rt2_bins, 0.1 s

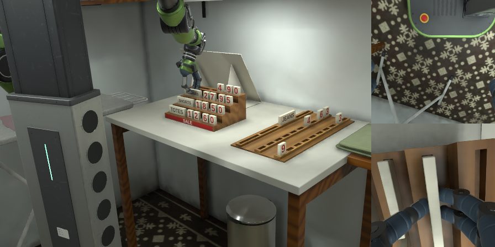R 658 -39 975, 21 -1 -98, 92 -34 20, 5, tips 0 -11 144, 12 12 146, -12 12 146. L 92 221 773, 2 -1 -100, -100 9 -3, 126, tips 0 75 145, 12 -74 147, -12 -74 147. Base. Camera -845 -823 1398, 83 46 -33, 46 -88 -7

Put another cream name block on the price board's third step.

0 128 128 128 128 128 128 235 128 123 129 128 133 129 128 133 129 128 128 128 128 128 128 0 128 128 128 128 128 128 128 128 128 128 128 128
